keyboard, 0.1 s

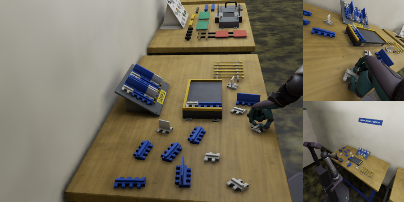R 363 756 1198, -17 98 -13, -60 0 80, 7, tips 18 31 106, 18 63 108, 6 43 74, -10 41 66, -21 39 60. Base. Camera 766, -3 45 89, 100 8 0

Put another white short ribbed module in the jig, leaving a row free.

> a1 f1 x1
